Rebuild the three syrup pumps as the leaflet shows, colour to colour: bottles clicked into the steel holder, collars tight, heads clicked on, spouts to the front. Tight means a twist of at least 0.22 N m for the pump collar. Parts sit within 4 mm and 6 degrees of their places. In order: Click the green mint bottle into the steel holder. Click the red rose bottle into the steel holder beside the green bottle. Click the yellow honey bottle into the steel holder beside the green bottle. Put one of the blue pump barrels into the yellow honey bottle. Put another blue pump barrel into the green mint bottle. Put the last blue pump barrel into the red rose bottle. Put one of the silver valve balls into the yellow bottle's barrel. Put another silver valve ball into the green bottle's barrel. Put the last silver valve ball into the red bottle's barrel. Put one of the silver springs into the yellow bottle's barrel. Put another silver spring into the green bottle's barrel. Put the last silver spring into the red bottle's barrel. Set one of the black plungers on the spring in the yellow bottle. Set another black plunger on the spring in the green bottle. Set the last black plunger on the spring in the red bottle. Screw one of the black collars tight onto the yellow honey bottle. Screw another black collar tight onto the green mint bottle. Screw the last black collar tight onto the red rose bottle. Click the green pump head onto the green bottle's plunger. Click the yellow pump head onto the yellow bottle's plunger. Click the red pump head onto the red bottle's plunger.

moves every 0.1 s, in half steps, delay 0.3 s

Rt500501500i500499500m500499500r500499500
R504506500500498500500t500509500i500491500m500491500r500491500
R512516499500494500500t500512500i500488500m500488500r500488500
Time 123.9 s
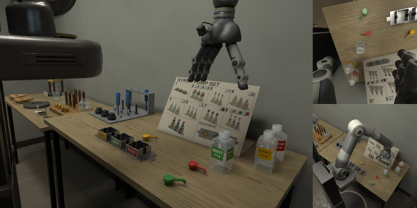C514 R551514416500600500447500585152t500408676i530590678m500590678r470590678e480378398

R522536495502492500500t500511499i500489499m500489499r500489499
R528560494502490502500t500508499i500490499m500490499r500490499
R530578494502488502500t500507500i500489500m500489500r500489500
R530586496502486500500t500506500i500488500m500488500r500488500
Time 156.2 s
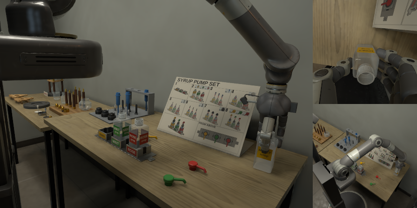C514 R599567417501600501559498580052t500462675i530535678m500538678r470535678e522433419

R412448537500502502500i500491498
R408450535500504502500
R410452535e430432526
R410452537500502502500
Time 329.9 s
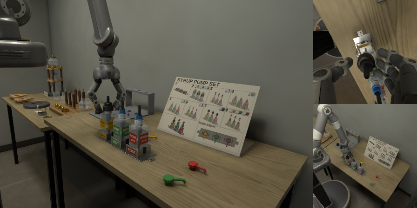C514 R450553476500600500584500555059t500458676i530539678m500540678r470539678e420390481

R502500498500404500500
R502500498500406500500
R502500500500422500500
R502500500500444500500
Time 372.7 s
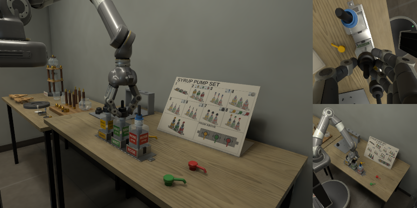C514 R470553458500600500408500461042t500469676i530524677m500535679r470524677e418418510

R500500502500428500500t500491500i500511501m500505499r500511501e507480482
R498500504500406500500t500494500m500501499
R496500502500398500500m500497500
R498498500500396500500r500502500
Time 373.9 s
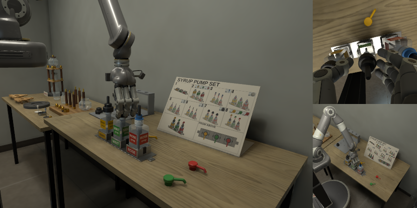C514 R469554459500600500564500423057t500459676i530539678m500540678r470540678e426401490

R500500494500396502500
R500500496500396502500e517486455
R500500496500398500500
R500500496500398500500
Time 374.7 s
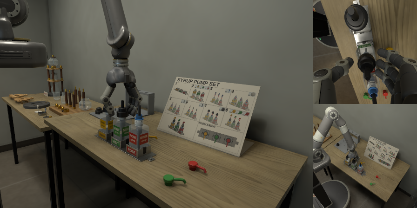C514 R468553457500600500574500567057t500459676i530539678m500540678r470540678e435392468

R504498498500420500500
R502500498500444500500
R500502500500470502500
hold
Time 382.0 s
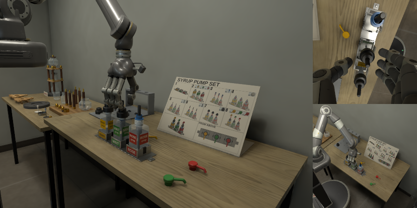C514 R470540460500600500449500414062t500457676i530542678m500542678r470541678e412404502

R487494551500438502500
R483508553502438500500e482486493
R483516557502438500500e488492495
R483518559502440500500
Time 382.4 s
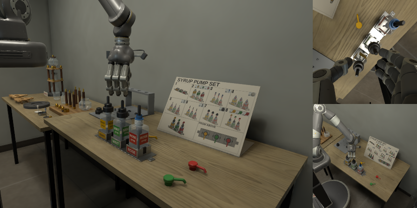C514 R467533469499600500492500400062t500457676i530542678m500542678r470541678e403394497

R483518557502440500500
R483518557502440500500
R483520557502440500500
R483520557502438500500
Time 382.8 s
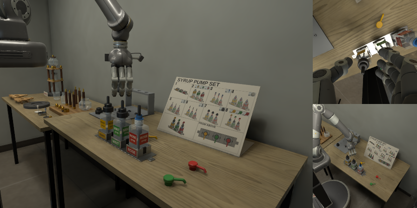C514 R463537482499600500539501408062t500457676i530542678m500542678r470541678e401393496

R483518557502438500500
R483518557502440500500
R483518557504440500500
R481520557504440500500
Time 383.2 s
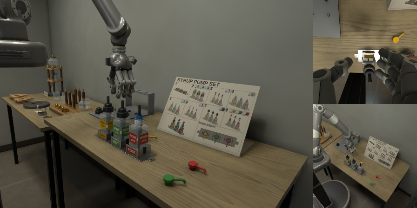C514 R459541495499600501577501437062t500457676i530542678m500542678r470541678e401393496

R481520555502440500500e502508508
R479518555502440498500e499510510
R475518555504438500500e504508508
R475518553504438500500e506508506
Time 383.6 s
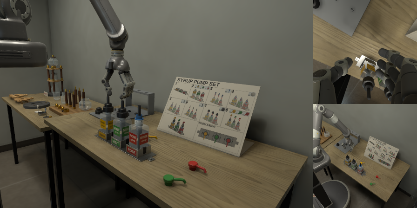C514 R455546507498600501598502479062t500457676i530542678m500542678r470541678e402394497

R473520551502440498500e506508506
R471520550502440498500e506508506
R469518550502440500500e506510508
R467518548504440500500e504510508
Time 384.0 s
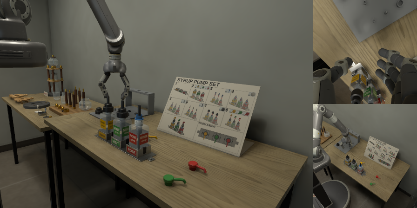C514 R449550519498600502596502526062t500457676i530542678m500542678r470541678e403396499

R465518548504440498500e503510510
R463518548502440498500
R465520548502438498500
R465520550504438500500
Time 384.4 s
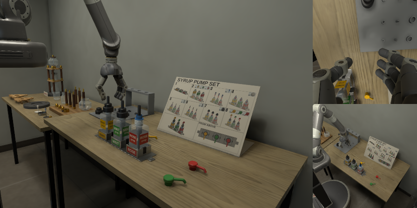C514 R442554530498600503574500567062t500457676i530542678m500542678r470541678e403399502

R465518548504440500500
R465518546504440498500
R465518548504440498500
R465520548502440498500
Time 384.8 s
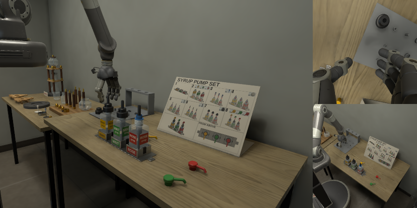C514 R434559541497600503534498594062t500457676i530542678m500542678r470541678e404403505

R465520548502440498500
R463520548504438498500
R465520548504440498500
R467522546504440498500
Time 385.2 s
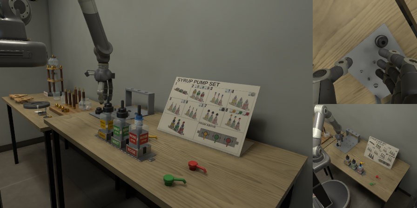C514 R426563552497600503488497599062t500457676i530542678m500542678r470541678e404407509

R468524542504444498500e495528520
R478526529502460498500
R487524517502478498500
R496514506502490500500
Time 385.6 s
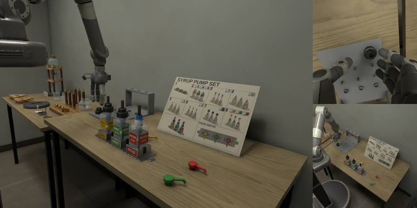C514 R418568562496600504444495583062t500457676i530542678m500542678r470541678e404413513

hold
R500500498
hold
R500502500
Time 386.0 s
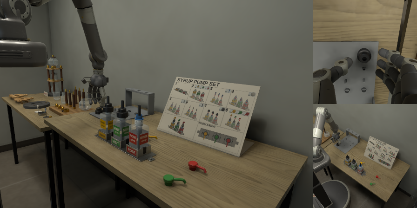C514 R417572564496600504436494576062t500457676i530542678m500542678r470541678e404417515

R502514500
R504528500
R504538500
R504540500
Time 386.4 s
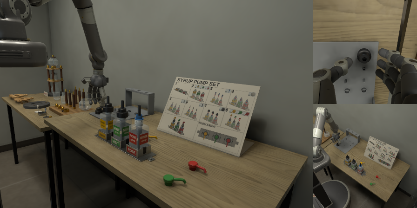C514 R417573564496600504436494577062t500457676i530542678m500542678r470541678e404418515

R502536500
R500526500
R500514500
hold
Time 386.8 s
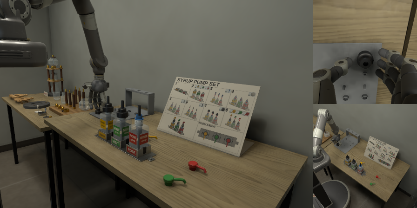C514 R417581564496600504436494577062t500457676i530542678m500542678r470541678e406424518

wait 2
Rt500508500i500491500m500492500r500492500
Rt500512500i500488500m500488500r500488500
Rt500512500i500488500m500488500r500488500
Rt500512500i500488500m500488500r500488500
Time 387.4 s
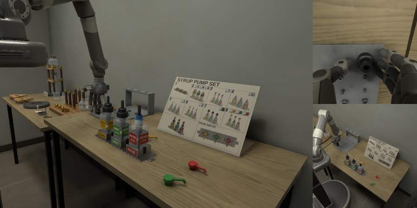C514 R417583564496600504436494577061t500457676i530542678m500541678r470541678e406426519

Rt500501500i500488500m500500499r500488500
Rt500506498i500499499m500497499r500499499
Rt500517495i500496498m500490497r500497498
Rt500527490i500492496m500483496r500493496
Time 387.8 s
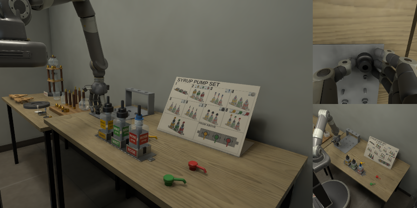C514 R417583564496600504436494577042t500467676i530527678m500532679r470526678e406426519

Rt500528489i500490496m500480494r500490496
Rt500526490i500490497m500474493r500489497
Rt500524491i500493498m500468491
Rm500466490
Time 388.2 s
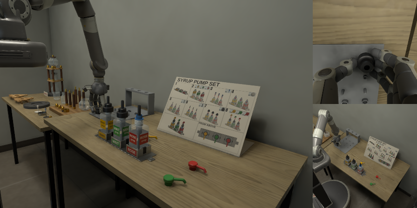C514 R417583564496600504436494577039t500473674i530519676m500536679r470519675e406426519

hold
R502492496i500498500m500466490
R505476490
R516460473
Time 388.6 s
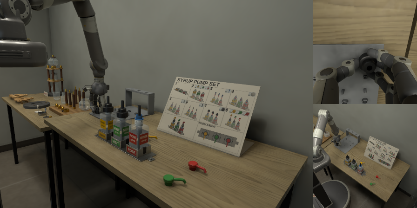C514 R417583564496600504436494577039t500475674i530513674m500537679r470515675e406426519

R531452448
R542448430
R546448423500500502500
R547450421
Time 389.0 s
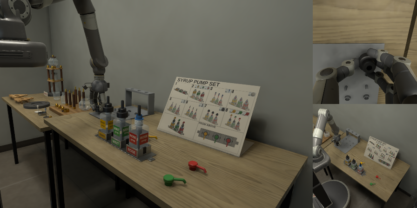C514 R420577560497600505436494577039t500475674i530513674m500537679r470515675e409418514

R549450419500500502500
R547450419
R549450419
R547450421500500502500e520454431
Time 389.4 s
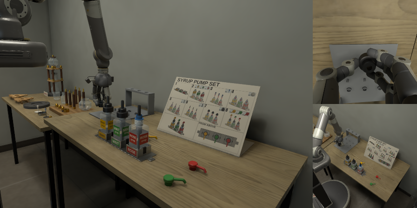C514 R430566543496600505436493576039t500475674i530513674m500537679r470515675e418405500

R547450421e516456429
R549452419
R549454419
R549456419
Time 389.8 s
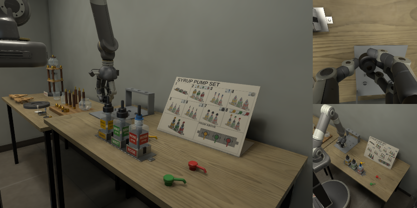C514 R439556528495600506436492576039t500475674i530513674m500537679r470515675e423396488

R549458419500500502500
R549460417
R551464415
R551466415500502502500
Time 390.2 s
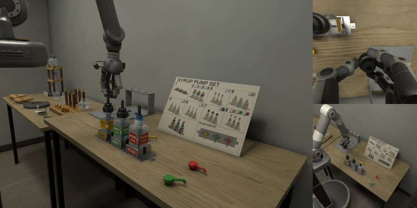C514 R452544507495600506436492576038t500475674i530513674m500537679r470515675e426386467

R551470413t500523491m500465489
R551472413
R553472413500500500500
R553474413e498492458
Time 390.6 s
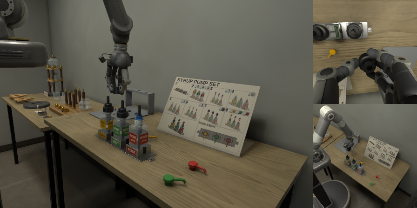C514 R463536488494600507437490577038t500475674i530513674m500537679r470515675e427382452

R551474413500500502500e500496464
R551474413
R553474413
R551476413500500500500
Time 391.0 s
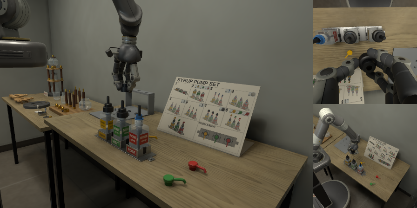C514 R475530469493599508436490576038t500475674i530513674m500537679r470515675e427380442

R549480417
R540490432
R526506457
R513512481500500500500
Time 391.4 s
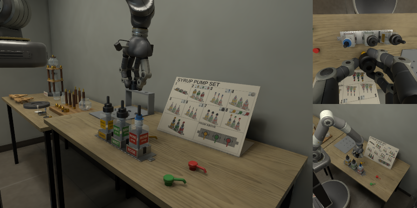C514 R485525452493599508436489576038t500475674i530513674m500537679r470515675e428380435

hold
hold
hold
hold
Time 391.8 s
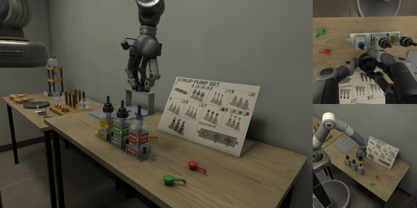C514 R491525442492599509436488576038t500475674i530513674m500537679r470515675e431382431

R496516494
R493532486502500500500
R493542484
R493548484502500500500
